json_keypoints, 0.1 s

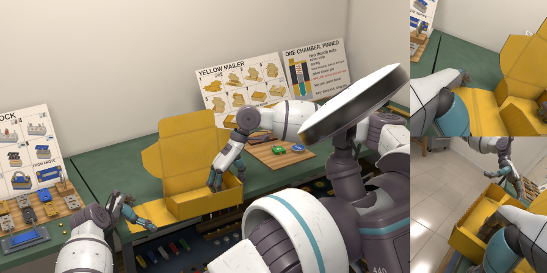R 715 -40 907, -1 -11 -99, 0 99 -11, 56, tips 21 20 153, 30 96 155, 6 97 155. L 726 266 905, -8 -82 -56, -99 3 10, 119, tips 22 44 130, 30 -160 130, 7 -161 131. Base. Camera -561 690 1849, 80 -40 -45, -47 -88 -5
{"right": {"points": [716.4, -27.5, 1026.6, 715.0, -78.3, 911.5, 715.1, -2.5, 903.2], "thumb": [21.3, 19.7, 153.4], "index": [29.6, 95.9, 154.8], "middle": [6.1, 96.9, 154.6]}, "left": {"points": [735.8, 364.7, 972.0, 656.9, 268.1, 911.4, 795.1, 263.4, 898.2], "thumb": [21.7, 43.9, 130.3], "index": [30.1, -159.6, 130.5], "middle": [6.6, -160.7, 131.0]}, "base": [0.0, 0.0, 0.000]}

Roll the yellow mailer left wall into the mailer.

{"right": {"points": [716.6, -26.5, 1023.5, 715.2, -79.3, 908.9, 715.3, -1.8, 899.7], "thumb": [21.4, 19.9, 153.4], "index": [29.7, 99.2, 155.2], "middle": [6.4, 96.8, 155.2]}, "left": {"points": [722.0, 370.4, 970.4, 642.8, 273.4, 910.7, 781.1, 268.4, 897.4], "thumb": [22.0, 43.8, 130.1], "middle": [6.1, -159.9, 131.5]}}
